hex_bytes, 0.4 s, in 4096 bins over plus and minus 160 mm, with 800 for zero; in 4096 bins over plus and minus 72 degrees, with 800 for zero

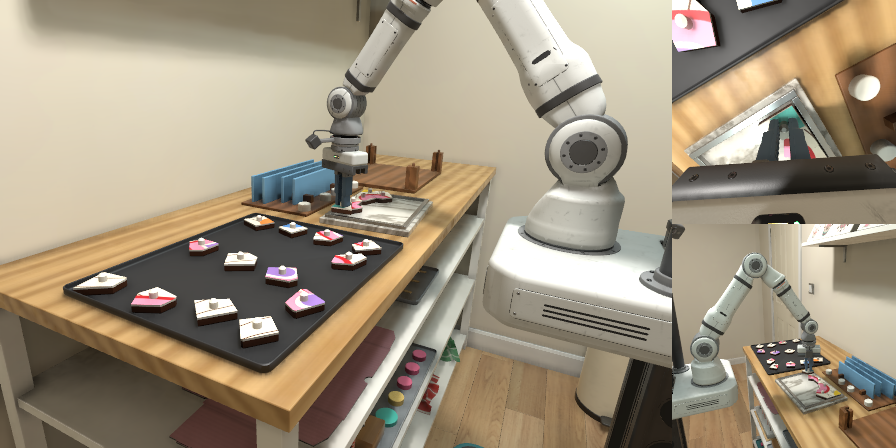R 26 268 995, 0 100 0, -64 0 77, 11. Base. Camera 1200, 1 31 95, 100 -4 0

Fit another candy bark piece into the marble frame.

80E80586E800800800FF9800800800
